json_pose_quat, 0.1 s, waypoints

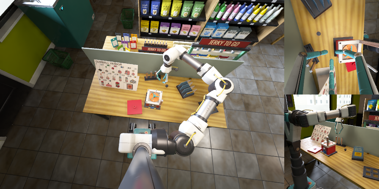R 539 -172 265, -9 1 -100, -74 67 8, 31, tips 0 -22 199, 19 11 200, -19 11 200. Base. Camera 59 -6 1125, 36 2 -93, 3 -100 0
{"arm": {"position": [0.539, -0.172, 0.265], "rotation": [0.039, 0.407, -0.912, -0.025], "gripper": 0.031, "thumb": [0.000, -0.022, 0.199], "index": [0.019, 0.011, 0.200], "middle": [-0.019, 0.011, 0.200]}, "base": [0.000, 0.000, 0.000]}

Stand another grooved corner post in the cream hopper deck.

{"arm": {"position": [0.571, -0.168, 0.252], "rotation": [0.012, 0.358, -0.934, -0.012], "gripper": 0.032, "middle": [-0.020, 0.012, 0.199]}}
